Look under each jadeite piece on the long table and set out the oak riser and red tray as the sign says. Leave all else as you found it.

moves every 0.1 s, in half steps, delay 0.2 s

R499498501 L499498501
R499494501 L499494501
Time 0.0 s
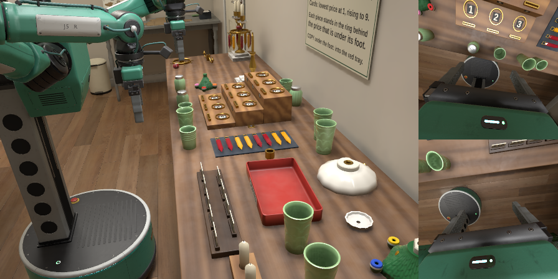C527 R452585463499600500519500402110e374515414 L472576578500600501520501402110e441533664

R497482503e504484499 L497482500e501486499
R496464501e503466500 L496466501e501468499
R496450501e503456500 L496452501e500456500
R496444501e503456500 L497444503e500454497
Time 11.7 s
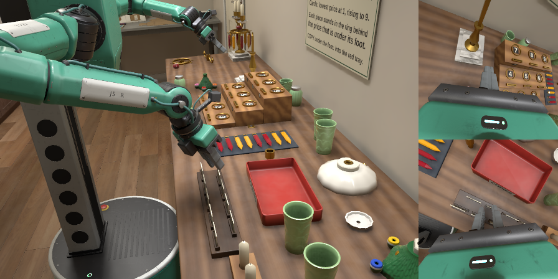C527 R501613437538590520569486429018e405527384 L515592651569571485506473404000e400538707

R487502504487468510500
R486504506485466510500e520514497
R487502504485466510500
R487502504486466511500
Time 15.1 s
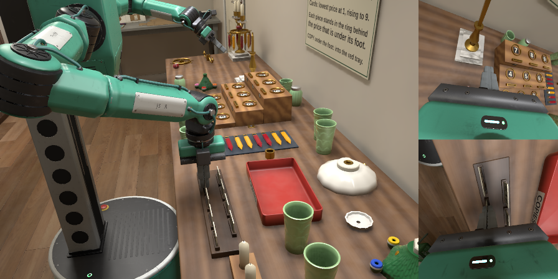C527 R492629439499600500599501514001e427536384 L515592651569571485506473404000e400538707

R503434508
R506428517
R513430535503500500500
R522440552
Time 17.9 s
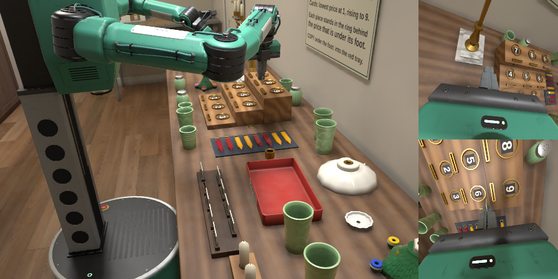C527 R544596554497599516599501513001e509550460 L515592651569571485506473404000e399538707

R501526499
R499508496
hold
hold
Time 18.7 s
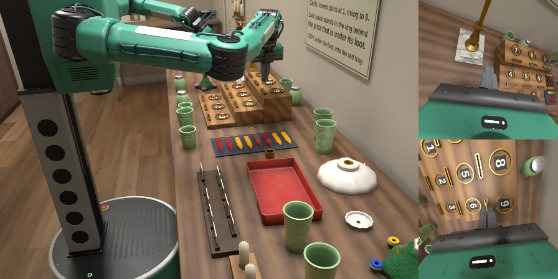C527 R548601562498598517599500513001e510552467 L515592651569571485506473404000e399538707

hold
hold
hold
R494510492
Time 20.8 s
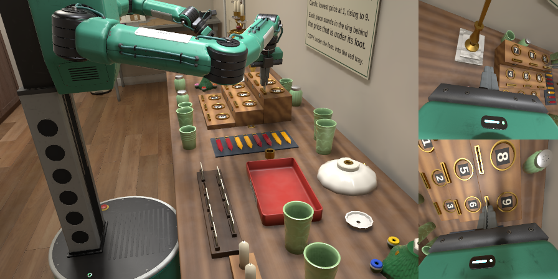C527 R547604560498599517599500513001e510554465 L515592651569571485506473404000e399538707

R499506493496500499500
R499510496487500499500
R500512497482500499500
R500510497480500497500
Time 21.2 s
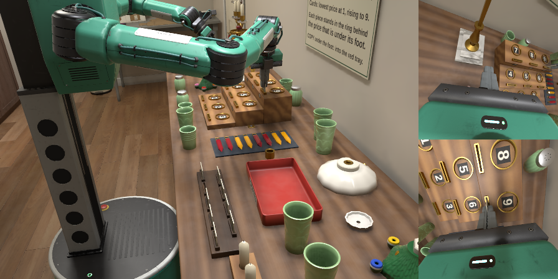C527 R547606559498599516599500514001e510555465 L515592651569571485506473404000e399538707

R500508497480500497500
R500506497486500497500
R500504497493500499500
hold
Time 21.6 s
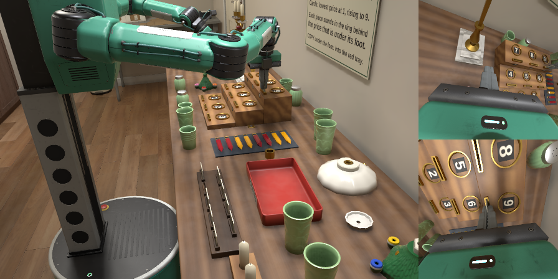C527 R547608560499600503599500514001e511553472 L515592651569571485506473404000e399538707

hold
R499498499
hold
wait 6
R499498499500500500517
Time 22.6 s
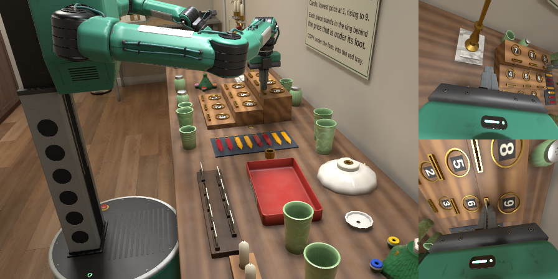C527 R547608560500600500599500514001e511552474 L515592651569571485506473404000e399538707

hold
hold
hold
hold
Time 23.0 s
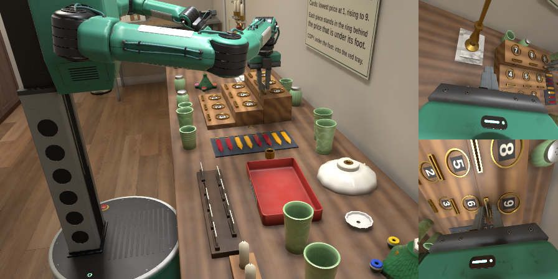C527 R547608560500600499599500514018e511552474 L515592651569571485506473404000e399538707

hold
R499470496
R496444490
R487444462
R476464431
R468486404
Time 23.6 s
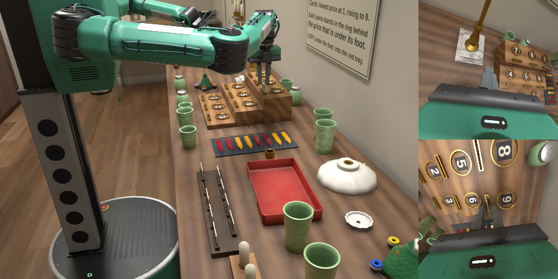C527 R546601559500600500599500514018e512550473 L515592651569571485506473404000e399538707

R464498394e475500400
R461508389500500500500e467502394
R461508391e460504396
R461510391e456502403
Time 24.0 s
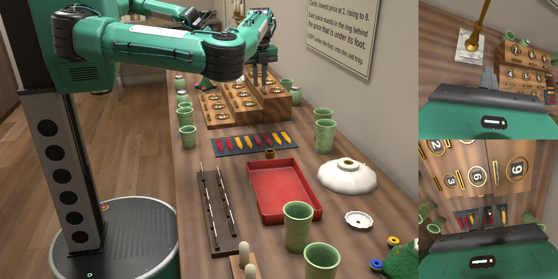C527 R540599539500600500599500514018e508549455 L515592651569571485506473404000e399538707

R463510390
R463508390
R461508391
R461508391
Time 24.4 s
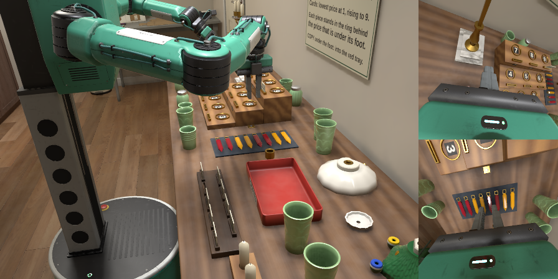C527 R532601517500600500599500514018e499549433 L515592651569571485506473404000e399538707

R463508390
R461508391
R461508391
R461508391e410480428
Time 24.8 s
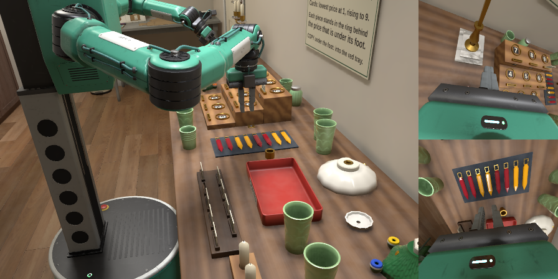C527 R524603494500600500599500514018e484549413 L515592651569571485506473404000e399538707

R463510393e408476434
R463508393
R461508391500500500500
R461508391
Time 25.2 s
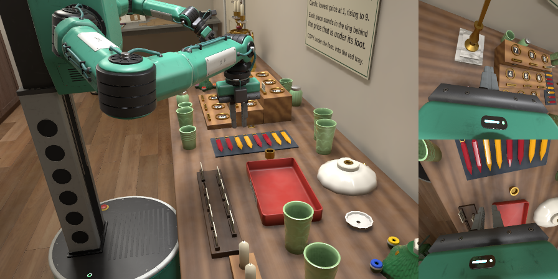C527 R517605471500600500599500514018e464545398 L515592651569571485506473404000e399538707

R461508391
R463510393
R464516397
R468534415
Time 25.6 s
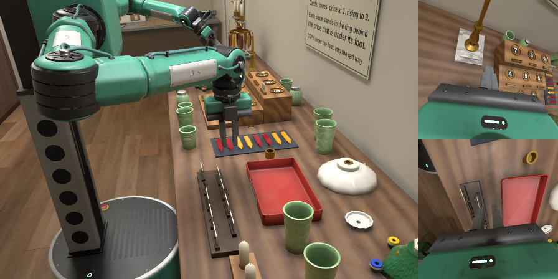C527 R509607449500600501599500514018e443540388 L515592651569571485506473404000e400538707

R480550441499500499500
R490558468
R496556487
R499534499
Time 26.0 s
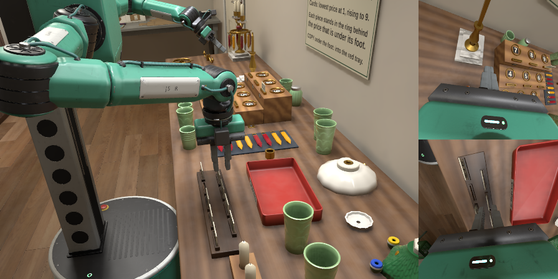C527 R504615433500600500599500514018e428536384 L515592651569571485506473404000e400538707

hold
R497498500
hold
hold
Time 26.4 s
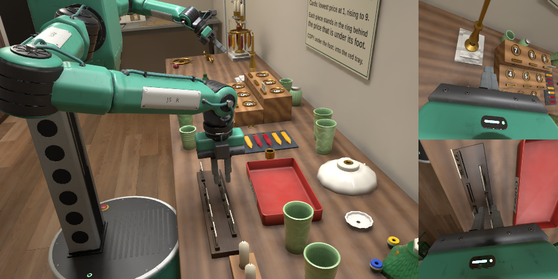C527 R504621432500600500599500514018e429536384 L516592651569571485506473404000e400538707

hold
R499498501
R499498504
hold
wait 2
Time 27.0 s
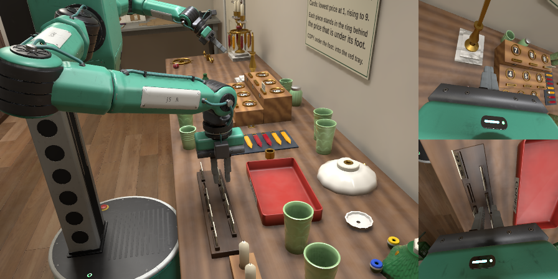C527 R504621432500600500599500514018e429536384 L515592651569571485506473404000e400538707

R499514501
R500530503
R501538501
R500534500
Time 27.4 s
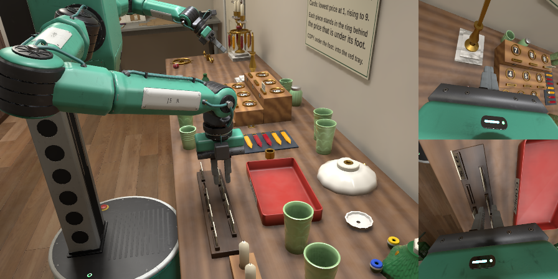C527 R504623433500600500599500514018e430537384 L515592651569571485506473404000e400538707

R497520500
R497506500
hold
R500498500500502500482
